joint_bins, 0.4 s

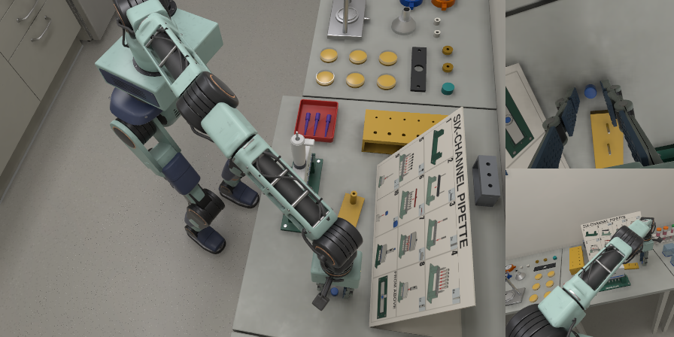R joints 30 82 29 36 -32 67 56, 675 -250 24, 0 0 -100, -93 -37 0, 36. Torso joints 381. Base. Camera 808 -535 1079, -38 37 -85, 83 55 -13

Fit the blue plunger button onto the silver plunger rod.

128 128 128 128 128 128 128 17 128 128 128 128
